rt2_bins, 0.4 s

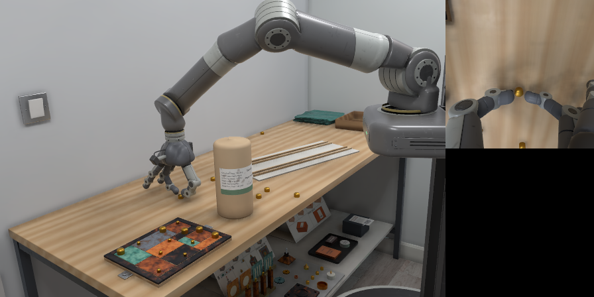R 706 57 14, 0 -1 -100, 89 -45 0, 18, tips 0 -22 158, 30 125 157, 0 19 160, -30 123 159. Base. Camera 268 1203 510, 24 -93 -28, -97 -23 -5

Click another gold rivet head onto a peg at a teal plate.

0 128 128 126 128 128 128 245 128 129 128 128 128 128 128 127 128 128 128 128 128 128 128
